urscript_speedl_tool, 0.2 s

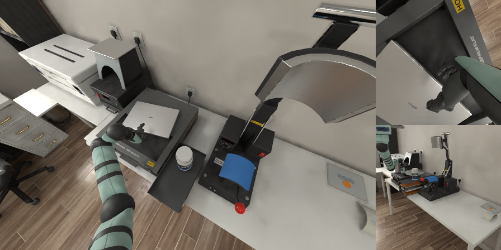R -270 666 386, 10 48 87, -5 88 -48, 67, tips 15 6 125, 24 88 126, 5 88 125, -14 88 122, -37 88 109. Base. Head 29 57. Camera 853, 0 84 54, 100 0 0

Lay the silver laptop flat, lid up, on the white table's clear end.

speedl(in_tool([0.013, 0.011, 0.076, -0.24, 0.03, -0.03]), a=5)
rq_move(77)
set_thumb([0.000, 0.000, 0.000])
set_index([0.000, 0.000, 0.000])
set_middle([0.000, 0.000, 0.000])
set_ring([0.000, 0.000, 0.000])
set_little([0.000, 0.000, 0.000])
set_base([0.000, 0.000, 0.00])
set_head([0.00, 0.00])
